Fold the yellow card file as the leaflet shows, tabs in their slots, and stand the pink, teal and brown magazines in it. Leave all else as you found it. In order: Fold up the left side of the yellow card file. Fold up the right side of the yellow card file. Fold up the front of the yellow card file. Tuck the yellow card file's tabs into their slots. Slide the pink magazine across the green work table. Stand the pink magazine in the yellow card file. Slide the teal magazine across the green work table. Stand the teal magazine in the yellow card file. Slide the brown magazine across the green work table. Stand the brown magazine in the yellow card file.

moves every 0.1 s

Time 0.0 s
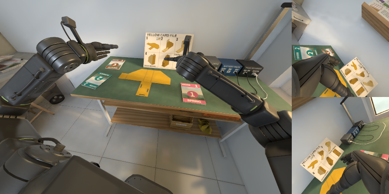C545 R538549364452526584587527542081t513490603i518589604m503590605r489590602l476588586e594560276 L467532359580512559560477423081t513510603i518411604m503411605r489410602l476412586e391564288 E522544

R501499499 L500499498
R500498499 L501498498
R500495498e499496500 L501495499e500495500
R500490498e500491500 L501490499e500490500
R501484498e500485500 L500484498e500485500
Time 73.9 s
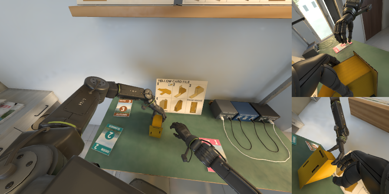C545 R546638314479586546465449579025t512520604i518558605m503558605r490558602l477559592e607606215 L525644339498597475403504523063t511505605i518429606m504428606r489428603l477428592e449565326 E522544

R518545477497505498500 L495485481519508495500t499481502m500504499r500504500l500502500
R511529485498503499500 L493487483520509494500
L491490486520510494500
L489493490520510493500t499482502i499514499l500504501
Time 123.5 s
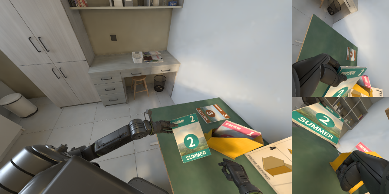C545 R594640274503590544506456590000t518537568i515539604m505536562r491533556l481532550e608582167 L543609311598492484483427433002t514470604i518455605m505456605r490457602l477459592e429620276 E522544

L527466506522510497500e522493534
L526468507522510497500
L526468507523509498500
L526469508523509498500
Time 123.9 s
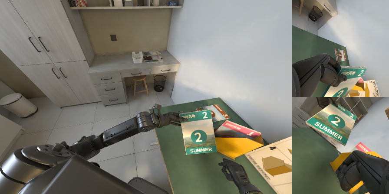C545 R594640274503590544506456590000t518537568i515539604m505536562r491533556l481532550e608582167 L552598313596496471473448419002t514470604i518455605m505456605r490458602l477459592e437617288 E522544

L527470508522509498500
L527472509522510498500
L526472510522510497500
L525474511522510497500
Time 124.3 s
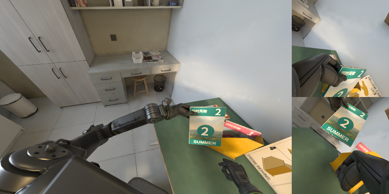C545 R594640274503590544506456590000t518537568i515539604m505536562r491533556l481532550e608582167 L562589315591503460462471412001t514469604i518455605m505456605r490458602l477459592e445611299 E522544

L525475512522509498500
L525477514522509498500
L525479516522509498500t503460473r500503499
L522483517521509498500e513459533
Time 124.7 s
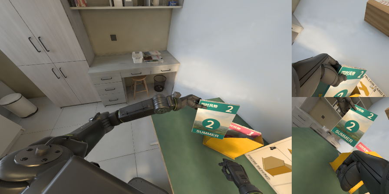C545 R594640274503590544506456590000t518537568i515539604m505536562r491533556l481532550e608582166 L571582319586513452452495413001t514469604i518455605m505456605r490458602l477459592e451601310 E522544

L517488516518507498500e509461528
L509492513512505498500e505469520
L503496508506502499500r501504498
hold
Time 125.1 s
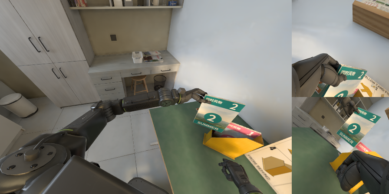C545 R594640274503590544506456590000t518537568i515539604m505536562r491533556l481532550e608582166 L576579323583520448446510417001t514469604i518454605m505456605r489458602l477459592e454590318 E522544

hold
hold
L499499500
hold
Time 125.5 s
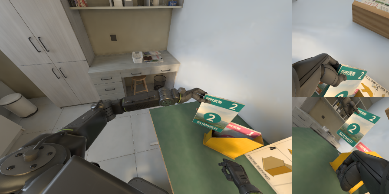C545 R594640274503590544506456590000t518537568i515539604m505536562r491533556l481532550e608582166 L576579324583520449446511417001t515469604i518454605m505456605r489458602l477459592e454590318 E522544

L506501495501500499500
L520505486502501499500
L533509478503501499500
L540511473504501499500t502460473i498523487m499512493
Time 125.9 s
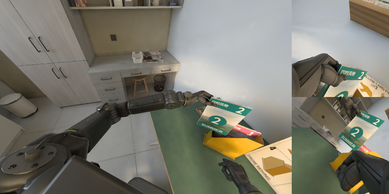C545 R594640274503590544506456590000t518537568i515539604m505536562r491533556l481532550e608582166 L583581320583521448445513418001t515469604i518454605m505456605r489458602l477459592e460593316 E522544

L542511472503501499500
L542511471502501499500
L540512473
L538515474501500500500
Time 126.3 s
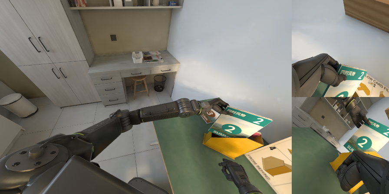C545 R594640274503590544506456590000t518537568i515539604m505536562r491533556l481532550e608582166 L596585312582522447444516419001t514469604i517454605m505456605r489458602l477459591e474598310 E522544

L532521479
L522529484
L512538490501499499500
L504543494
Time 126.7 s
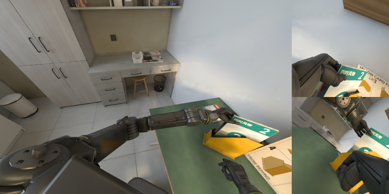C545 R594640274503590544506456590000t518537568i515539604m505536562r491533556l481532550e608582167 L605596306582522448444517419001t514469604i517454605m505456605r489458602l477459591e482602303 E522544

L499544497501500499500
L497541498501500499500t501461473r501503499
L497535499
L498530499
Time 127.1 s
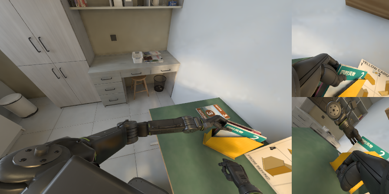C545 R594640274503590544506456590000t518537568i515539604m505536562r491533556l481532550e608582167 L605610305583522448444518419001t514469604i517454605m505456605r490458602l477459592e482606300 E522544

L499522499
hold
hold
hold
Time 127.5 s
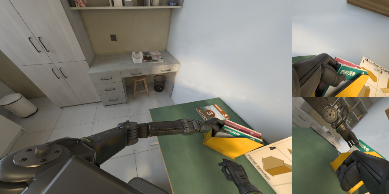C545 R594640274503590544506456590000t518537568i515539604m505536562r491533556l481532550e608582167 L605614305583522448444518419001t514469604i517454605m505456605r490458602l477459592e482606299 E522544

hold
Lt499478490i499513494m499506497r500502499
L498500499500500500500t500501500i500501500m500501500r500501500
Li500499500m500499500r500499500l500499500
Lt500501500i501498500m501498500r500498500l500498500
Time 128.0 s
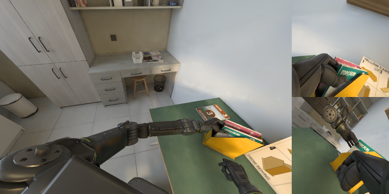C545 R594640274503590544506456590000t518537568i515539604m505536562r491533556l481532550e608582167 L605614305583522448444518419005t515472604i517452606m505455605r490457602l477458591e482606299 E522544

L499499500t499500500i500498500m501498500r500497500l500497500
Lt499501500i500497500m501497500r500497500l500496500
Lt499504500i500496500m500494500r500492500l500491500
Lt499503500m499493500
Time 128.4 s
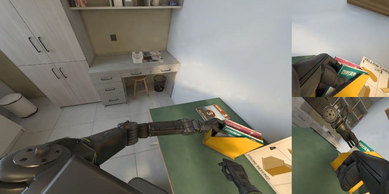C545 R594640274503590544506456590000t518537568i515539604m505536562r491533556l481532550e608582167 L605614305583522448444518419011t514474604i517449605m505450605r490451602l477452591e482606299 E522544

Lt499502500m498493500r500494500l500494500
Lt499500500m498495500l500495500
L490498504
L475496513m499498500
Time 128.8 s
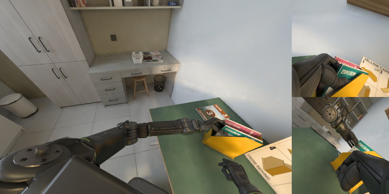C545 R594640274503590544506456590000t518537568i515539604m505536562r491533556l481532550e608582167 L604614306583522448444518419016t513474604i518447606m503444605r490447602l477446591e482606299 E522544

L463495510m500501500
L458496494500499500500m500503500
L471498479
L494499474500499500500
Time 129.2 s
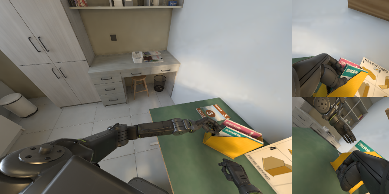C545 R594640274503590544506456590000t518537568i515539604m505536562r491533556l481532550e608582166 L593613304583523449445518418015t513474604i518447606m503447605r490447602l477445591e471611298 E522544

L512499484
L518499499
L515499512
L511499518
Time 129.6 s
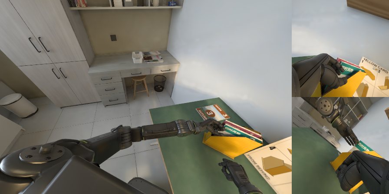C545 R594640274503590544506456590000t518537568i515539604m505536562r491533556l481532550e608582167 L598613304583522449445518418014t513474604i518447606m503447605r490447602l477445591e474611296 E522544

L500499520
L484497522
L469496521500501500500
L459495517
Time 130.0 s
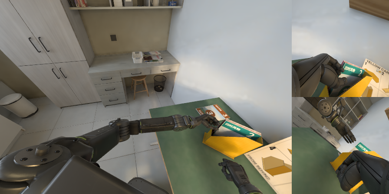C545 R594640274503590544506456590000t518537568i515539604m505536562r491533556l481532550e608582167 L593612311583523449445518418014t513474604i518447606m503447605r490447602l477445591e472607303 E522544

L455496510
L453497503
L461498498
L475499497
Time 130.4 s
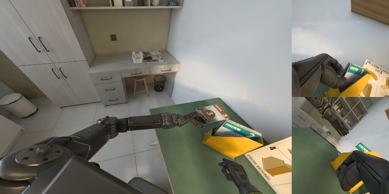C545 R594640274503590544506456590000t518537568i515539604m505536562r491533556l481532550e608582166 L581612313583523449445518418014t513474604i518447606m503447605r490447602l477445591e458606306 E522544

hold
hold
hold
hold
hold
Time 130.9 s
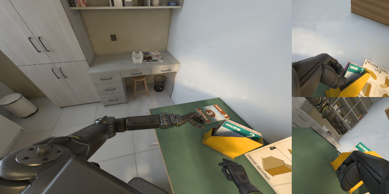C545 R594640274503590544506456590000t518537568i515539604m505536562r491533556l481532550e608582167 L578612313583522449445518419014t513474604i518447606m503447605r490447602l477445591e455606306 E522544

hold
L498499499
L498498499
hold
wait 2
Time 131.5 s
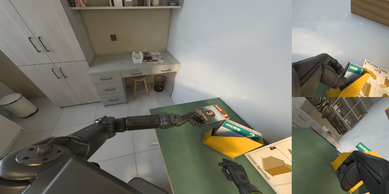C545 R594640274503590544506456590000t518537568i515539604m505536562r491533556l481532550e608582167 L578611313583522449445518419014t513474604i518447606m503447605r490447602l477445591e455606306 E522544

R488499518502502499500 L497479503e498493508
R477499536505504499500 L495458506500499500500e496488512
R468498550507506498500 L494442509500498500500
R464498555507506498500 L494441509
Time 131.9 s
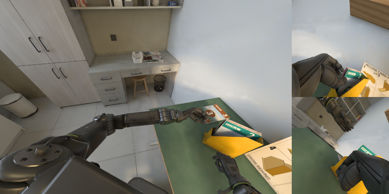C545 R589640283506588547509452587000t518537568i515539604m505536562r491533556l481532550e606592173 L577601314583523449445518418014t513474604i518447606m503447605r490447602l477445591e454603309 E522544

R462497556507505498500 L495457506
R462497556507505498500 L497477502501499499500
R464497557507505498500
R470496557506506498500e463542554
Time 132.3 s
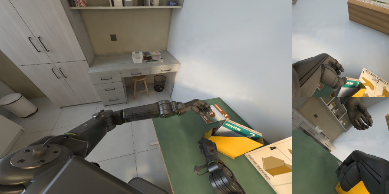C545 R578640302512584553514446583000t518537568i515539604m505536562r491533556l481532550e595612188 L576590316584523451447519417014t513474604i518447606m503447605r490447602l477445591e454600311 E522544

R484496558504506500500
R499496559501506501500
R512496561499506502500
R519495558498506503500
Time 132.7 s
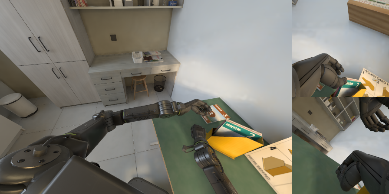C545 R576639322516583554520444580000t518537568i515539604m505536562r491533556l481532550e588621208 L576590316584522451447519417014t513474604i518447606m503447605r490447602l477445591e454601310 E522544

R515496541
R508497521499503502500
hold
hold
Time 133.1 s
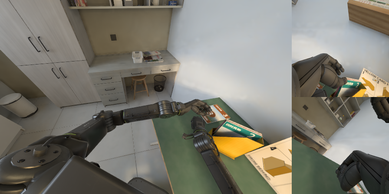C545 R579638332516584552525446580000t518537568i515539604m505536562r491533556l481532550e587621218 L576590316584522451447519417014t513474604i518447606m503447605r490447602l477445591e454601310 E522544

hold
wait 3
L500499499
hold
hold
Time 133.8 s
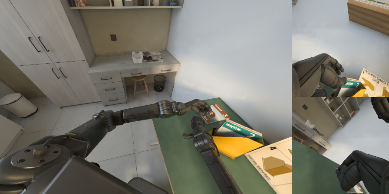C545 R580638333516584552525446580000t518537568i515539604m505536562r491533556l481532550e587621218 L576590316584522451447519417014t513474604i518447606m503447605r490447602l477445591e454601310 E522544

B502502499
B506507496
L499500500 B513514491
B520522486
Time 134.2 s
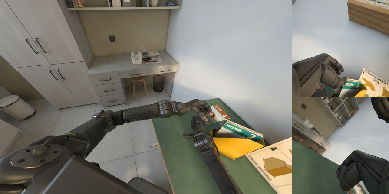C545 R579638333516584552525445580000t518537568i515539604m505536562r491533556l481532550e586621220 L576590316584523451447519417014t513474604i518447606m503447605r490447602l477445591e454601312 E522544

B526529482
B532535478
B537540475
B541544472
